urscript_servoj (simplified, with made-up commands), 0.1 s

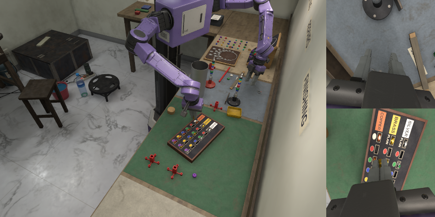R joints 107 60 53 81 -41 -78 -89, 545 -376 129, 0 23 -97, 85 51 12, 5. L joints 105 28 51 87 -47 -60 -46, 543 110 105, 0 -21 -98, -96 28 -6, 38. Torso joints 801. Base. Camera 1039 -968 930, -56 44 -70, 63 78 -1
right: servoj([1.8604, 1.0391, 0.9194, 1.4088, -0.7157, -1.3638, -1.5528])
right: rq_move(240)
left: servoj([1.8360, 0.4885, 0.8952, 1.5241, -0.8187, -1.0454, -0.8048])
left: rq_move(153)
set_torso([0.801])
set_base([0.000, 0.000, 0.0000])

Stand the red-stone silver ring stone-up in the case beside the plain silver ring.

right: servoj([1.7893, 0.8826, 0.8378, 1.1258, -0.7336, -1.3404, -1.3665])
right: rq_move(254)
left: servoj([1.7960, 0.4429, 0.8328, 1.3625, -0.8413, -1.1491, -0.9152])
